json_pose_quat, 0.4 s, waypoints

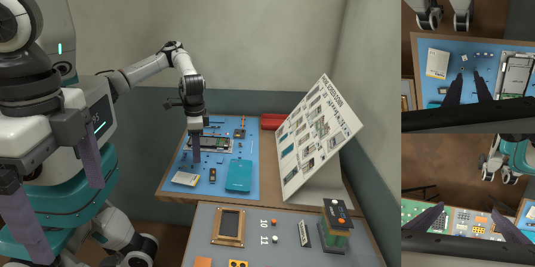R 292 -330 285, 0 0 -100, 0 100 0, 128. L 381 186 41, 0 0 -100, -19 98 0, 30. Base. Camera 522 -582 568, -14 86 -49, 99 14 -3
{"right": {"position": [0.292, -0.330, 0.285], "rotation": [0.000, 0.000, -1.000, 0.000], "gripper": 0.128}, "left": {"position": [0.381, 0.186, 0.041], "rotation": [0.002, -0.094, 0.996, 0.002], "gripper": 0.030}, "base": [0.000, 0.000, 0.000]}

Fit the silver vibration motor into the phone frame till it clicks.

{"right": {"position": [0.291, -0.330, 0.285]}, "left": {"position": [0.368, 0.167, 0.035], "rotation": [-0.001, -0.097, 0.995, -0.001]}}
